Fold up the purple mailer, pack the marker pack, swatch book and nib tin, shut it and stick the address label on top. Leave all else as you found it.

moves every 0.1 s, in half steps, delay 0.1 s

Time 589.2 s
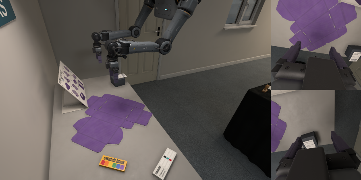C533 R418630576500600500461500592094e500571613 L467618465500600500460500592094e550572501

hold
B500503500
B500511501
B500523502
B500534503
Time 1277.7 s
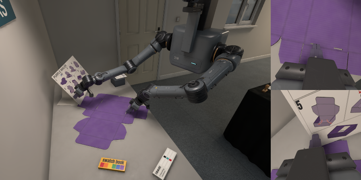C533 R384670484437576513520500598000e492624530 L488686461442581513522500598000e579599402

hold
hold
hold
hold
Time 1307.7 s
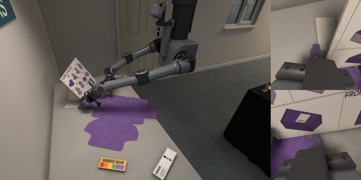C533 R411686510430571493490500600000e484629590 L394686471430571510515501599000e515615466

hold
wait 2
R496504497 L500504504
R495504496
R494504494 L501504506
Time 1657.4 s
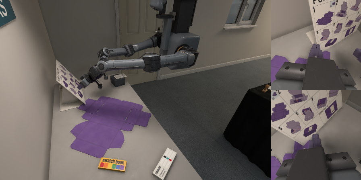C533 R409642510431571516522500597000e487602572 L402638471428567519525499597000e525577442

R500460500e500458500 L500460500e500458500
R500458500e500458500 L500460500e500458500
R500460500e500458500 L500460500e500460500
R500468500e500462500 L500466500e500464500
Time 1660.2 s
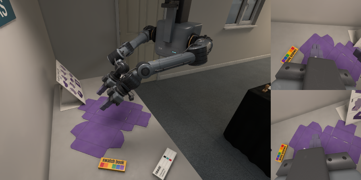C533 R445627434432571482474500597000e486586526 L458624397427567484477499597000e579562429

hold
R498502501 L501502502
R490514515 L508518516499506498500
R477528530500498500500 L519536531500510496500
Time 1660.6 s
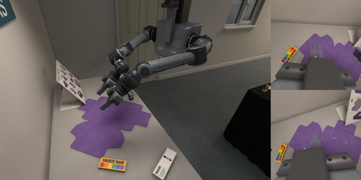C533 R445627435432571482474500597000e485586526 L458624397428567484477499597000e579562429

R467542545501496502500 L528552544501514493500
R461552555499496503500 L533564555501518493500
R455560560498496501500 L540574563500522491500
R450562565498494501500 L542578566500524491500e523516488
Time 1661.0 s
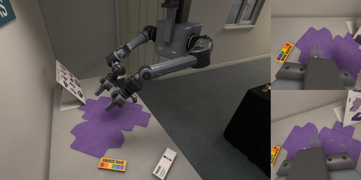C533 R438635444431570480472500596000e477594536 L463634406429570491488500599000e584565427

R450562567501494502500 L542576566500524491500e518514491
R450564567501496502500 L543578568500522491500e512518493
R450564565498496501500 L544578565500522491500
R450562565498494501500 L544578565499524489500
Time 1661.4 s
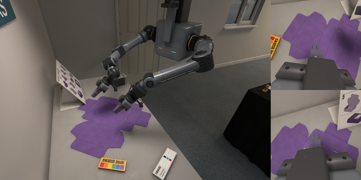C533 R429648457431569478469500595000e467601553 L471650419433574501503501600000e588569425

R451564566501494502500e466500572 L542578566499524489500
R450562565499494503500e470494568 L541574564500522491500
R450560563e477496564 L537566557501520493500
R454560563498496501500e483498559 L530554548499516494500
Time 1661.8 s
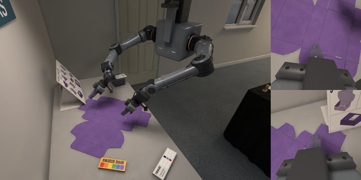C533 R416664473431568474465500594000e459601569 L482669435441579513523501597000e589575425

R459552556498494501500e488498549 L523540535499512494500
R465544546e491498539 L517528523500508496500
R474532532500498500500 L507514510
R483522523501498502500 L503504501
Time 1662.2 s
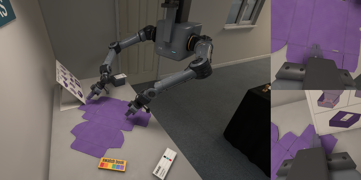C533 R407675485432567472462500593000e456600580 L488678444445582518532500595000e588578425

R490510512
hold
R500500500
hold
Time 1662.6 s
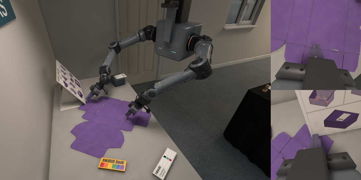C533 R405678488431567471461500592000e456601582 L488679444446582519533500595000e588579425

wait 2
L498498501
R498498501
L498498501
hold
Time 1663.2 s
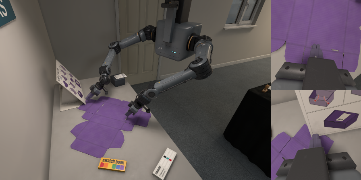C533 R404678489431567471461500592000e456601582 L488679444446582518532500595000e588578426

hold
hold
R494516497500498500500 L491512505500502500500
R486532494 L481524510
R484528495500498500500 L479526511500502500500
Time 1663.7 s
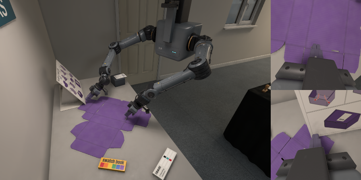C533 R403681488432567471461500592000e456601581 L486680445446582519533500594000e587579426

R486514494 L486522507500502500500
R485506492 L493520504
R485502492 L498520501
R491500496 L500518500
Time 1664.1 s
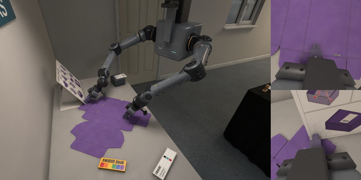C533 R400684487432567470460500592000e458603578 L483685446446582520534500594000e582583428

L502516499e493504504
L502516499
hold
hold
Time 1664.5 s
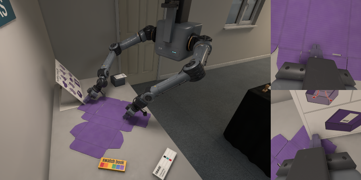C533 R399684486432567470460500592000e458603577 L483686446446581520534500594000e582584429

R496502500 L504512500
R496504500 L505512497
R494504501 L508512498
R494504501 L510512497
L512512496
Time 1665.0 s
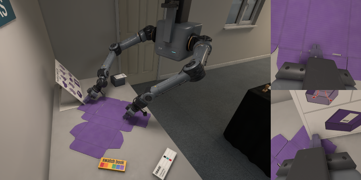C533 R399684486432567470460500592000e458603577 L483686446445581520534500594000e582584429

L512510496
L510508497
L512508496
hold
